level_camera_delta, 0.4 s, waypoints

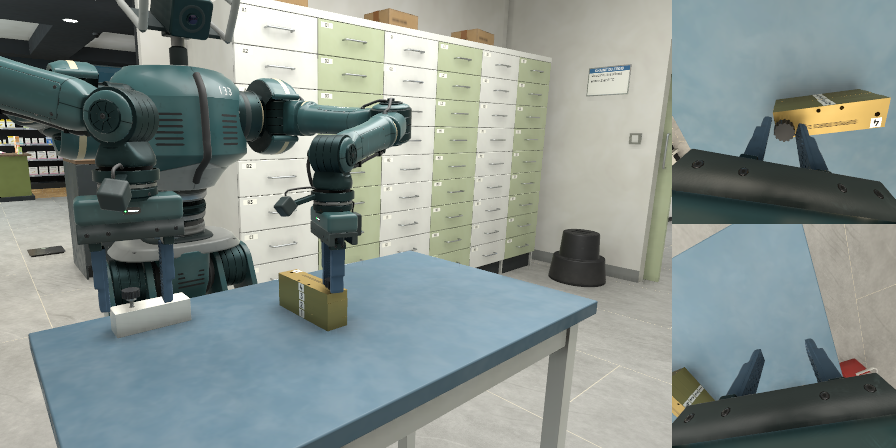R -238 191 523, 0 100 0, -87 0 -48, 58. L -4 240 730, 0 100 0, -30 0 95, 35. Base. Camera 320, 0 19 98, 100 0 0

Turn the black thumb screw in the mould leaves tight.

R500500500 L500500500500495500479 B500500500
